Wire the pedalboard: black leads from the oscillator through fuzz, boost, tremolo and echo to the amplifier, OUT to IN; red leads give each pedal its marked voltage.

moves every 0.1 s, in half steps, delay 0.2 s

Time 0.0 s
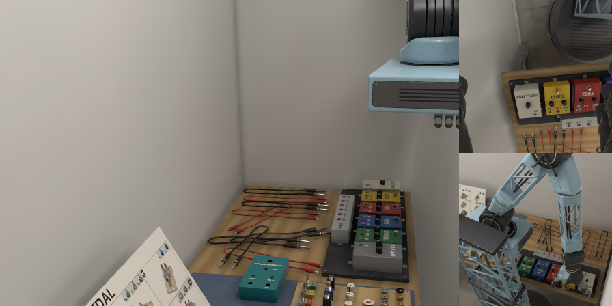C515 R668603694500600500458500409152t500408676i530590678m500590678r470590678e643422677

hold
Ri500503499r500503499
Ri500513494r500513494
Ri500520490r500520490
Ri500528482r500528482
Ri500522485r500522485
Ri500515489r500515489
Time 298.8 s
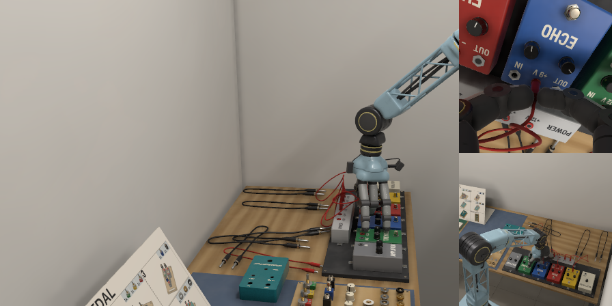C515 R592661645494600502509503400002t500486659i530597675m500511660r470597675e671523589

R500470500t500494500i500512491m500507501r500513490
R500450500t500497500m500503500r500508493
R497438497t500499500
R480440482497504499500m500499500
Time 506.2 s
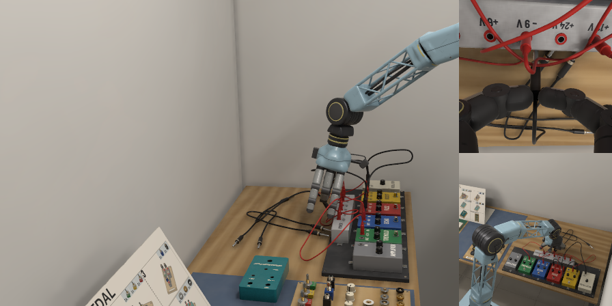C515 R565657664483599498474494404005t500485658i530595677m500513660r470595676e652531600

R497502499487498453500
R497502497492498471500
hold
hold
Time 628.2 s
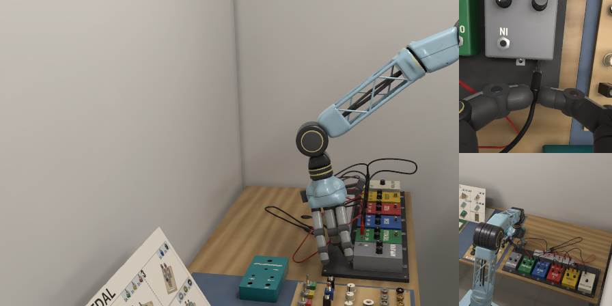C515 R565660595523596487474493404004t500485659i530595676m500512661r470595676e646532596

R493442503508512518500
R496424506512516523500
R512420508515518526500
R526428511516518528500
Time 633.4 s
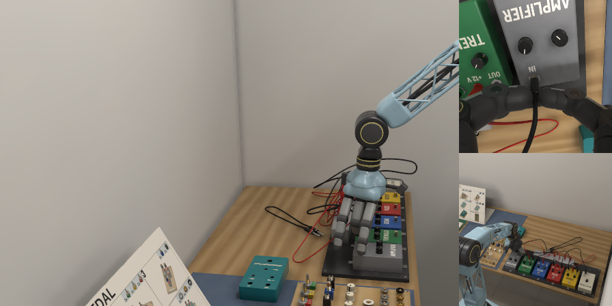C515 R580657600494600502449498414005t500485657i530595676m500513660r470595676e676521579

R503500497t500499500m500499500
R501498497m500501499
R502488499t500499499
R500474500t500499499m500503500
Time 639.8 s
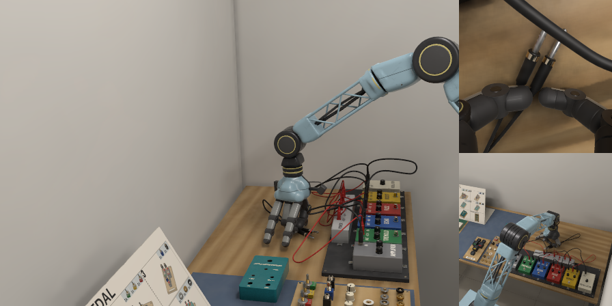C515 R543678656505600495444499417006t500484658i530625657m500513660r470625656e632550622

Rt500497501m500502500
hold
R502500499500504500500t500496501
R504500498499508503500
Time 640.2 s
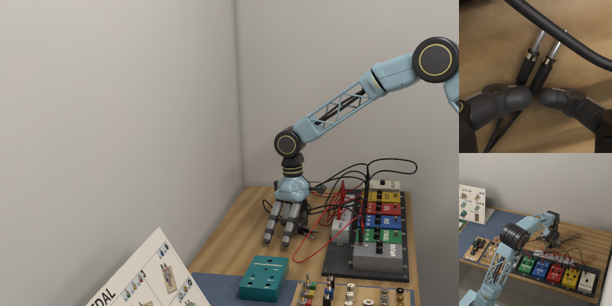C515 R543678656505600495444499417007t500484658i530625657m500514660r470625656e632550622

R505500496500512504500
R507500495500516504500
R507502495500518504500t500499500
R505502496502516504500
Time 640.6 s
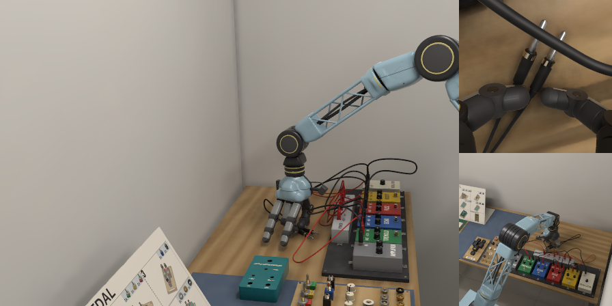C515 R544678656503600495438497422011t500481658i530625657m500515660r470625656e633549622

R503502497501512502500
Rt500500501
hold
Rt500501501
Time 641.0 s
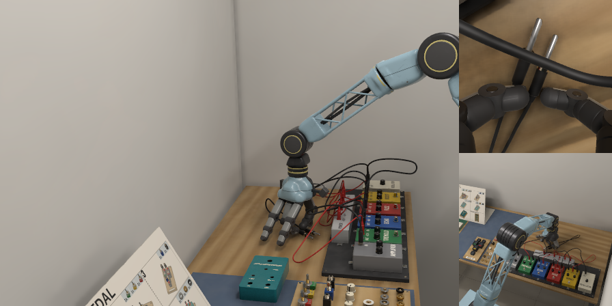C515 R545678655500600495430497429011t500481658i530625657m500515660r470625656e634547620

hold
Rt500501500
hold
R502502499500504500500
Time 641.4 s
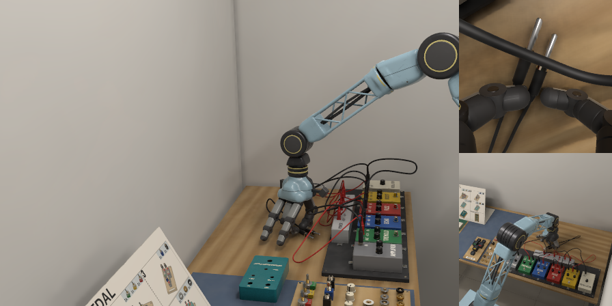C515 R545678655500600495430497429010t500482658i530625657m500515660r470625656e634547620

R502502499500508500500m500499500
R502502499500508500500t500504500m500496500
Rt500505500m500495500
Rm500495500
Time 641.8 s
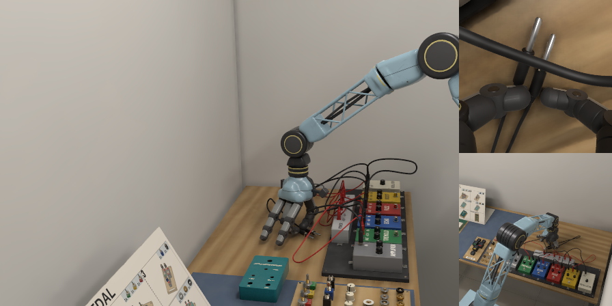C515 R545678655500600495427497431009t500483658i530625657m500515660r470625656e634547619

Rt500501499i500499501m500496498r500499501
Rt500503498i500495505m500492496r500494505
Rt500506496i500493506m500489493r500493506
Ri500493506m500489494r500493506
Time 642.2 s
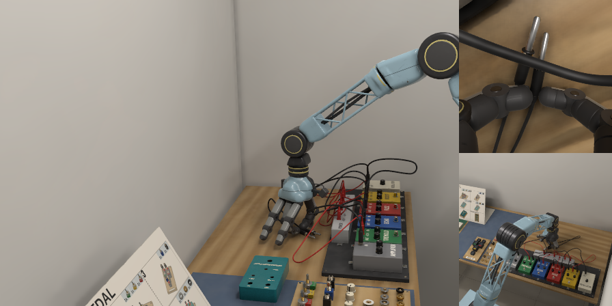C515 R545678655500600495427497432006t500484658i530624657m500513661r470625657e634547619

Ri500492506r500492506
Ri500492506r500492506
Ri500492506r500492506
R498496501i500492505r500492505
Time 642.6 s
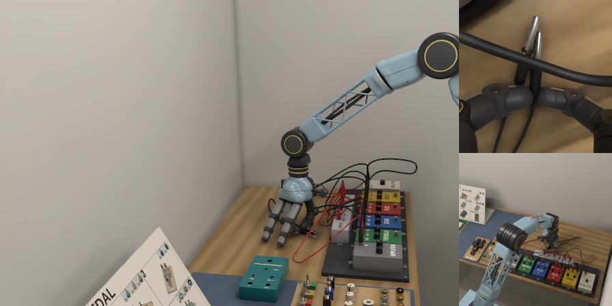C515 R545678655500600495427497432005t500484658i530616664m500513661r470616664e634547619

R498490501i500492505r500492505
R500480500t500505497i500493504m500491495r500492505
R502468499t500504498i500492504m500494497r500492504
R500472500t500503498i500496502r500496502
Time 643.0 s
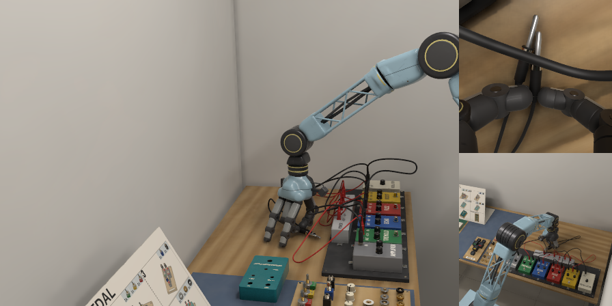C515 R545677655500600495427497432005t500484658i530606671m500512661r470606671e634547619

R498486501i500497501r500499500
Rm500495497r500501499
Ri500501499
hold
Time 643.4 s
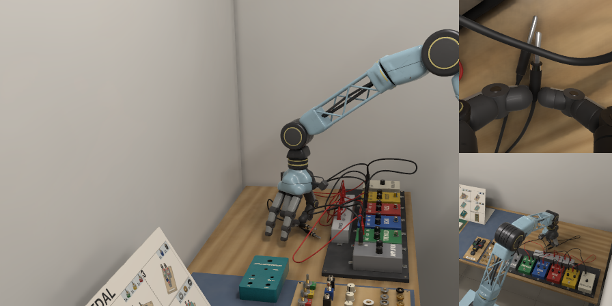C515 R545672655500600495427497432005t500484658i530600674m500512661r470601673e636545618

R495498498499506503500t500504498i500500501m500493497r500499501
R484496494499516503500i500497502r500497502
R472494490498528505500i500495503r500495502
R462492486498538505500t500505497i500497501m500492495
R458492483499544507500t500506497i500497501m500491495r500497501
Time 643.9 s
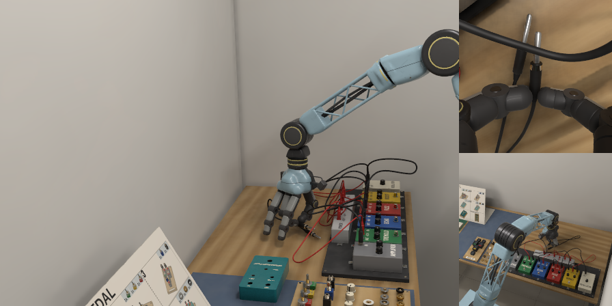C515 R543672654499600495423496436005t500484658i530601674m500512661r470600674e635545617

R456496482499546509500t500507496i500497501m500489494
R457502479499546507500t500508496m500488493r500499501
R457506479499546507500t500509495m500487492
R456514477500546506500m500486492
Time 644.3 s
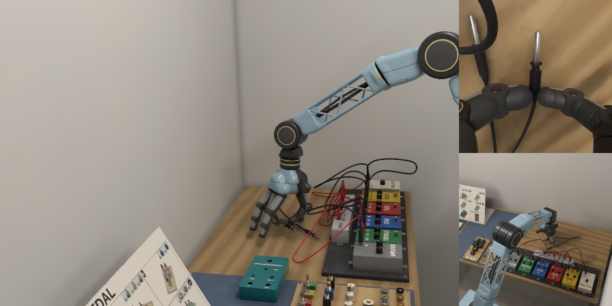C515 R534670651492600495407491464005t500484658i530596676m500512661r470596675e632546614

R458518476502546506500
R465520478502540504500
R473518483502530504500
R483516490502520504500
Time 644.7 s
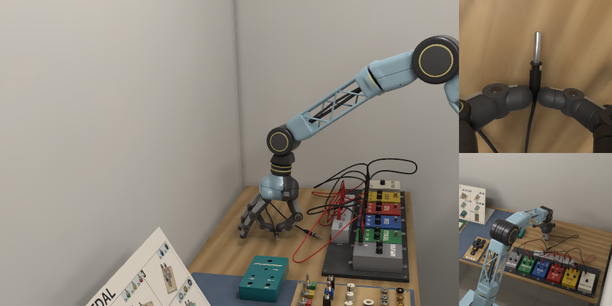C515 R525673646487599499401487499004t500484658i530595676m500512661r470595676e626548608

R491516493501510502500m500487492
R497512497500504500500t500504498m500493497
Rt500499500m500499500
Rm500501500
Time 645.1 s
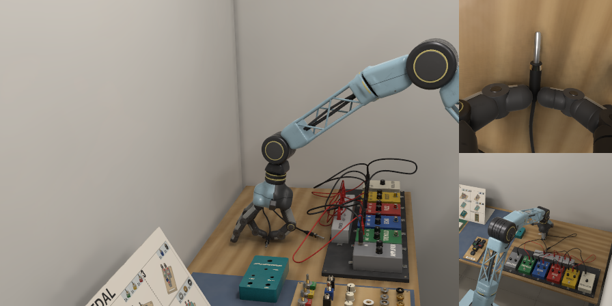C515 R520677644486599502402486515004t500484658i530595676m500512661r470595676e622549605

hold
Rt500498500m500502500
Rt500497500m500502500
Rt500495500i500504498m500506500r500504498
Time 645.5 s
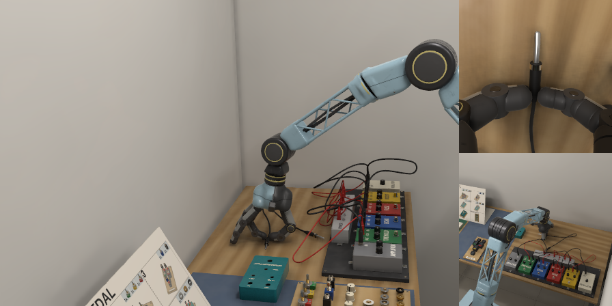C515 R520678643486599502402486516006t500484658i530595676m500513661r470595676e621550605

Rt500497500i500515492m500505500r500516491
Ri500517491r500517491
Ri500516490m500501499r500516490
Ri500516489r500515489
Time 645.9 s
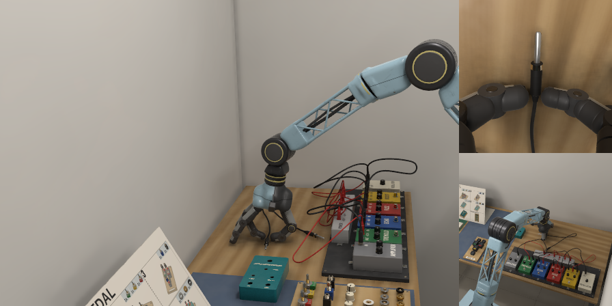C515 R520678643486599502402486516014t500480658i530599674m500517661r470600674e621550605

Ri500513490r500512490
R500492500r500509493
R500478500i500503497r500505496
R509460505500498500500i500503497
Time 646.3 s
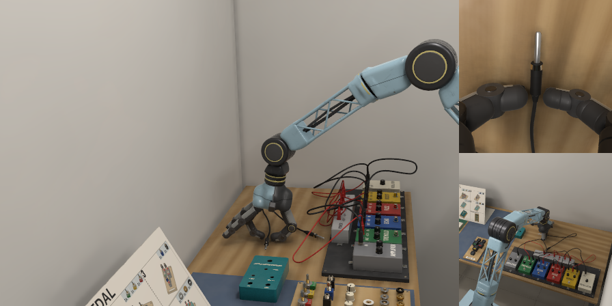C515 R520678643486599502402486516015t500480658i530621660m500518660r470620661e621550605

R522446510500494500500
R537454521497478499500i500504496
R551476533494460496500
R554496542491450495500
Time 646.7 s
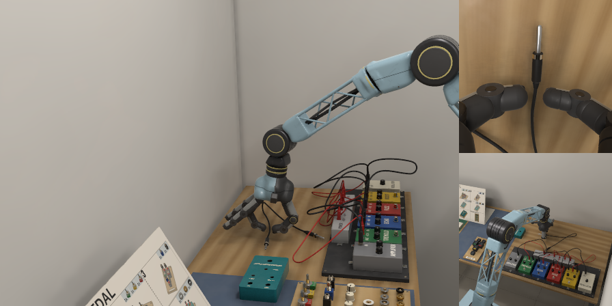C515 R522670645486599502402486514015t500479658i530622660m500518660r470624658e625546604

R556500542491448495500t500501499i500503497
R553502539493450494500t500504499m500496500
R548502537495454493500t500502499i500503497m500498499
R538502528495462493500t500504498i500501499m500494497r500499501
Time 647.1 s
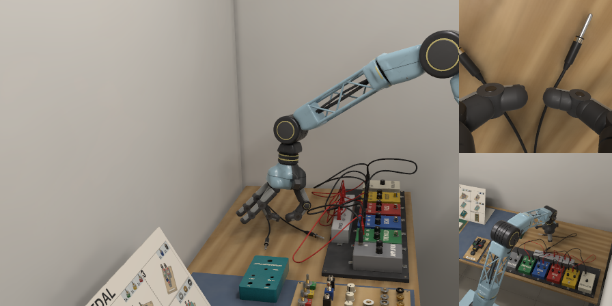C515 R534667652489599492403488480015t500480658i530622660m500518660r470623658e633545613

R528502521496472495500t500502500i500504497m500498500r500501498
R516502513498484496500t500501500m500498500r500501499
Rt500503498i500501499m500494498r500498501
R502500499t500501500i500502498m500500501r500503497
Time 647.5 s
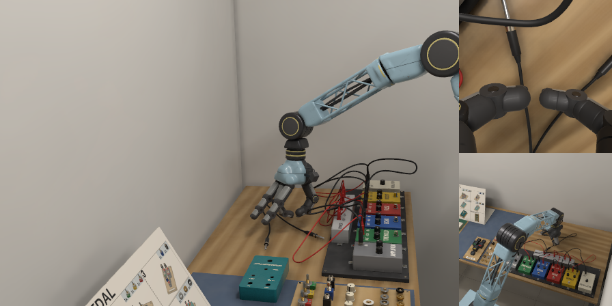C515 R542667658496599487412490453007t500483657i530620661m500514658r470622659e636546620

Rt500502499i500499501m500497499r500503497
Rt500500501i500502498m500503502r500506494
R503504497500496500500t500500501r500505496
R510512492500490500500
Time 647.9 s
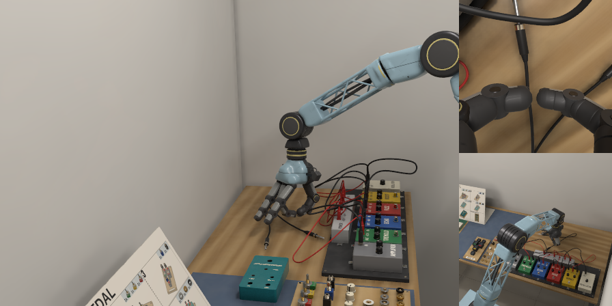C515 R543667659497599487413491451004t500484657i530623658m500512659r470619662e637546621

R514520488499486503500r500505496
R518524486499482503500r500504496
R519520488501482502500
R516516491501486502500
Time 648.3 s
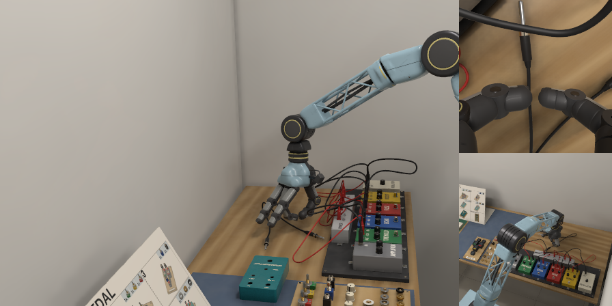C515 R545670657497599486417490445006t500484657i530625657m500513660r470622659e637546621

R508508494499492503500
hold
hold
R509508490502500499500
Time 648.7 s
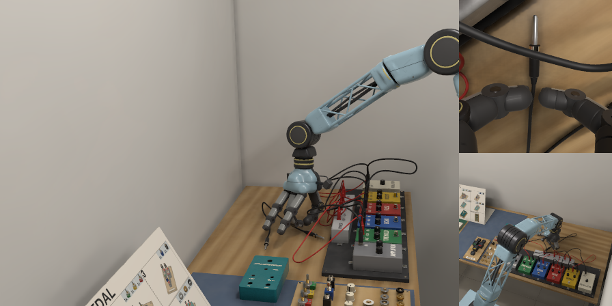C515 R548673655497599486423489437006t500484658i530625657m500513660r470625657e639545622

R515514483
R511510485
hold
hold
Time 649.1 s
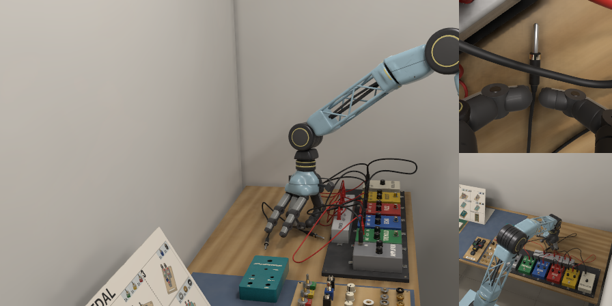C515 R550675653497599486424489437006t500484658i530625657m500513660r470625657e640544621

hold
R500502500
R500506500
R500510500
R500512500
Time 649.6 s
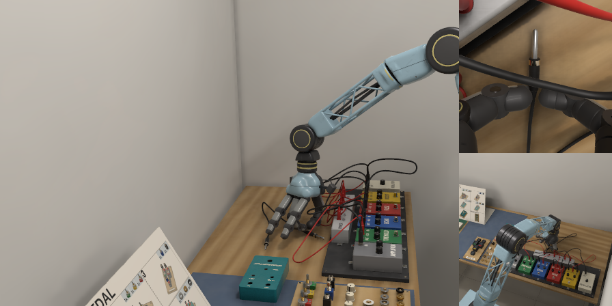C515 R550676653497599486423489437006t500484658i530625657m500513660r470625657e640544621

R500512500
R500512500
R500510500
R500500500
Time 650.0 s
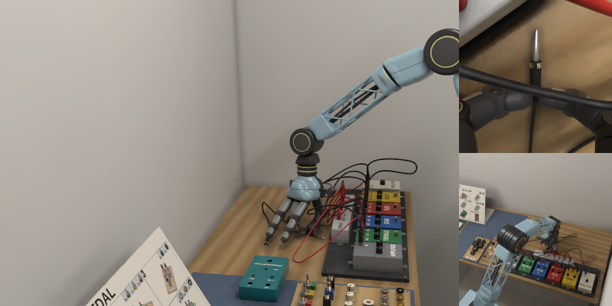C515 R550678653497599486423489437006t500484657i530625657m500514660r470625657e639545622

Rt500500501m500499501
Rm500499501
hold
hold
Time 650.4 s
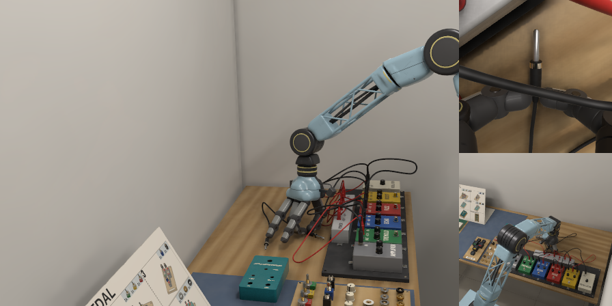C515 R550678653497599486423489437007t500484658i530625657m500514660r470625657e639545622

R500500500t500501500
Rm500499500
R500498500
R500496500t500501499m500498499
Rt500503498i500497503m500494497r500496503
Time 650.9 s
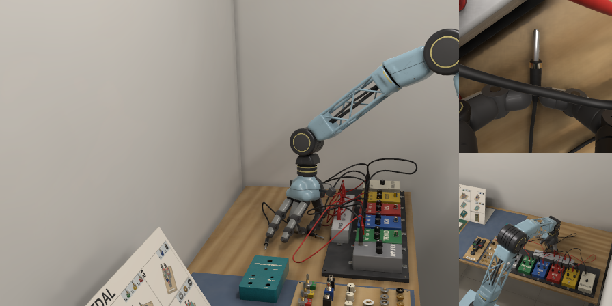C515 R550678653497599486423489437007t500484658i530625657m500514660r470625657e639545622

Ri500493506r500494505
Rt500503498i500493506r500493506
Rt500504498i500492506m500494497r500494505
Ri500492506m500493497r500492506
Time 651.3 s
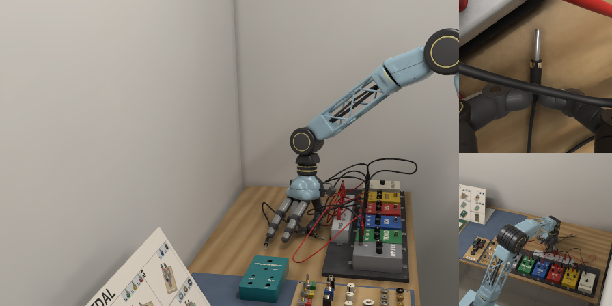C515 R550678653497599486423489437005t500484658i530621660m500513660r470621660e639545622

Rt500505497i500492506m500492496r500492506
R500494500t500506497i500492505r500492505
R500484500i500492505m500491495r500492505
R500472500i500492505r500492505
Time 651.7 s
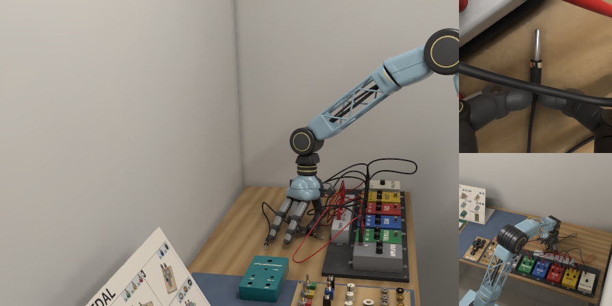C515 R550678653497599486423489437005t500484658i530612667m500513660r470612667e639545622

R500468500i500492505m500490495r500492505
R502480499i500493504r500492505
Rr500492504
R500498500
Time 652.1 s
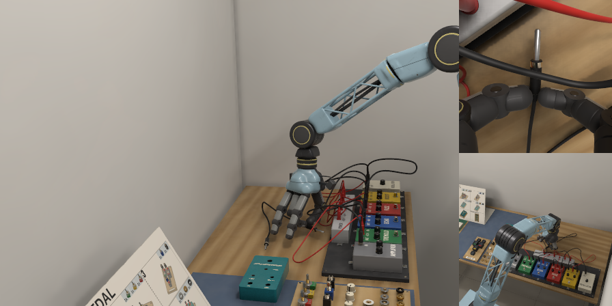C515 R550672653497599486424489437005t500485658i530602673m500513660r470603672e641543620

Rt500507496i500497501
Rr500498501
Re495500493
Ri500497501e489498483
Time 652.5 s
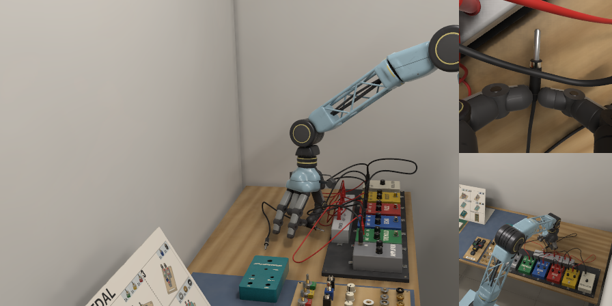C515 R550672653497599486423489437005t500485658i530598675m500513660r470596676e641543620

R500500500e487498479
Re487498479
Re486498478
Re486498478
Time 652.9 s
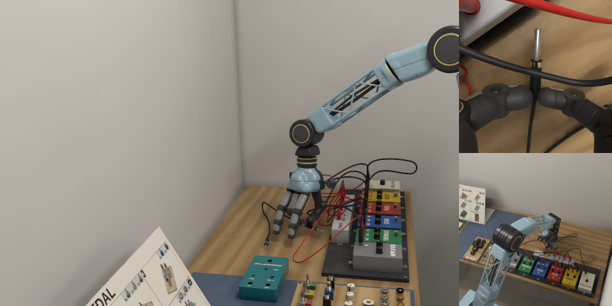C515 R550672653497599486423489437005t500485658i530595676m500513660r470595676e639543617

Re486498478
R496496506500494500500
R483486522501484497500e481512501
R473472539505472496500
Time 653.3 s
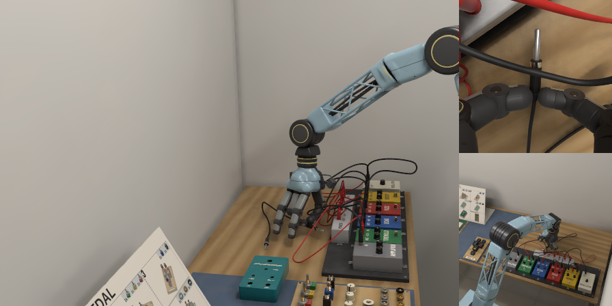C515 R550672653497599486424489436005t500485658i530594676m500513660r470595676e636542612

R468456548507458497500
R478442550509452501500
R493436542509452505500
R509444527511456515500
